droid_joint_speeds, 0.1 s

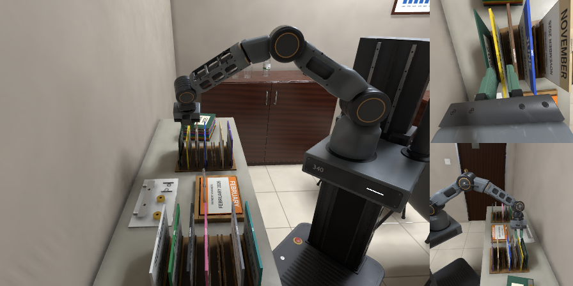R joints 51 49 72 -33 57 -81, 361 -510 177, -29 -37 -88, -75 67 -3, 22. Torso joints 546. Base. Camera 908 212 569, -61 -64 -46, -72 70 -1

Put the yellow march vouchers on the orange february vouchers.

[0.03, 0.09, -0.14, 0.05, 0.07, -0.06, 0.76, 0.000, 0.000, 0.000, 0.00]
